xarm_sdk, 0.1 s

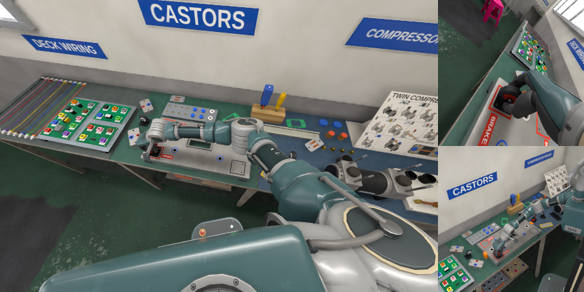R 526 253 80, 6 1 -100, 39 92 3, 24, tips 15 28 124, 24 66 126, 6 67 126, -10 43 56, -22 42 51. Base. Head -10 60. Camera 139 -12 719, 48 -9 -87, -17 -98 0
arm.set_servo_cartesian([525.8, 253.4, 80.4, 178.0, 3.2, 157.2])
arm.set_gripper_position(208)
arm.move_thumb(15.1, 27.8, 124.4)
arm.move_index(24.0, 65.7, 125.6)
arm.move_middle(6.2, 66.9, 125.9)
arm.move_ring(-10.0, 42.7, 55.8)
arm.move_little(-22.3, 42.1, 50.7)
base.move(0.0, 0.0, 0.0)
head.move(-10.0, 59.9)

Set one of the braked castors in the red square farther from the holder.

arm.set_servo_cartesian([525.7, 253.2, 76.3, 177.8, 3.8, 157.2])
arm.set_gripper_position(76)
arm.move_thumb(18.1, 55.6, 114.3)
arm.move_index(21.9, 51.7, 121.5)
arm.move_middle(5.7, 52.0, 119.8)
arm.move_ring(-10.2, 42.9, 56.4)
arm.move_little(-22.0, 42.1, 50.7)
base.move(-0.2, -0.2, 0.0)
head.move(-9.9, 59.8)
